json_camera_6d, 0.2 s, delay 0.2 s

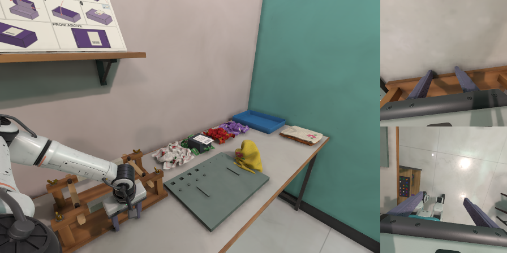R 356 170 106, 0 91 41, 66 31 -69, 128. L -237 356 666, -16 80 58, -77 27 -58, 70. Base. Head 49 24. Camera 614, 0 -91 -41
{"right": {"position": [0.356, 0.170, 0.106], "rotation": [0.751, -0.270, 0.603, 0.661, 0.307, -0.685], "gripper": 0.128}, "left": {"position": [-0.237, 0.356, 0.666], "rotation": [0.622, 0.536, -0.571, -0.767, 0.268, -0.583], "gripper": 0.070}, "base": [0.000, 0.000, 0.000], "head": [0.849, 0.421]}

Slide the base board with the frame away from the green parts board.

{"right": {"position": [0.355, 0.169, 0.107], "rotation": [0.751, -0.270, 0.603, 0.661, 0.305, -0.686], "gripper": 0.128}, "left": {"position": [-0.274, 0.346, 0.686], "rotation": [0.613, 0.567, -0.550, -0.768, 0.264, -0.583], "gripper": 0.070}, "base": [0.000, 0.000, 0.000], "head": [0.849, 0.421]}
